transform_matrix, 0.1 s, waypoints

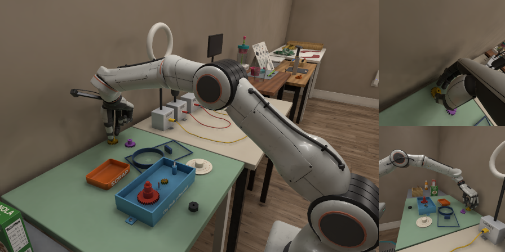R 862 -191 43, 6 4 -100, 50 -87 -1, 23, tips 21 44 176, 33 88 178, 9 89 178, -14 57 94, -30 55 84. Camera 167 475 527, 41 -80 -43, -88 -47 4
matrix: 0.865 0.498 0.065 0.862 0.496 -0.867 0.045 -0.191 0.078 -0.007 -0.997 0.043; gripper: 0.023; thumb: 0.021 0.044 0.176; index: 0.033 0.088 0.178; middle: 0.009 0.089 0.178; ring: -0.014 0.057 0.094; little: -0.030 0.055 0.084

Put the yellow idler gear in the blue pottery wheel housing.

matrix: 0.864 0.499 0.065 0.863 0.497 -0.867 0.045 -0.190 0.079 -0.006 -0.997 0.038; middle: 0.009 0.090 0.178
